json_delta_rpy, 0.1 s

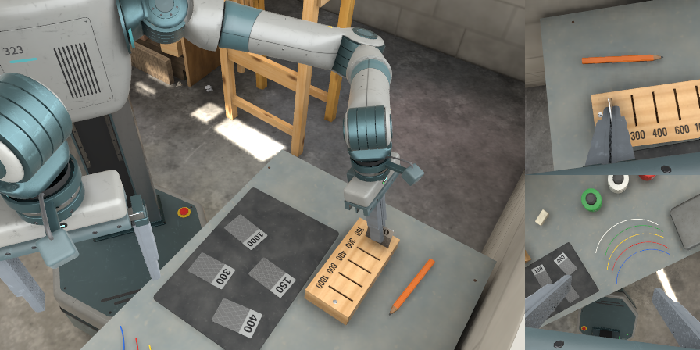R 678 52 325, 0 0 -100, 0 -100 0, 128. L 571 541 61, 21 16 -96, 58 -81 0, 1. Camera 1012 161 849, -63 20 -75, 30 95 0

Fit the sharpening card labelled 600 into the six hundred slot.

{"left": {"position": {"x": -0.2, "y": 0.4, "z": 12.2}, "grip": 0.01}}
